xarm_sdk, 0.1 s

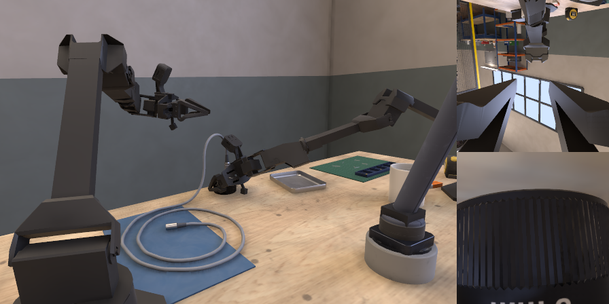R 505 113 15, 76 43 -49, -49 87 0, 62. L 447 160 249, -56 -82 -12, 82 -57 6, 26. Camera -258 422 294, 89 -41 -21, -43 -90 -4
right.set_servo_cartesian([504.9, 112.9, 15.3, 179.5, 60.8, -151.0])
right.set_gripper_position(802)
left.set_servo_cartesian([446.9, 160.3, 248.7, 153.7, 82.2, 29.3])
left.set_gripper_position(335)

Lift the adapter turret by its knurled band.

right.set_servo_cartesian([504.7, 112.9, 15.3, 179.5, 60.8, -151.0])
right.set_gripper_position(746)
left.set_servo_cartesian([446.9, 160.3, 248.7, 154.1, 82.2, 29.7])
left.set_gripper_position(336)
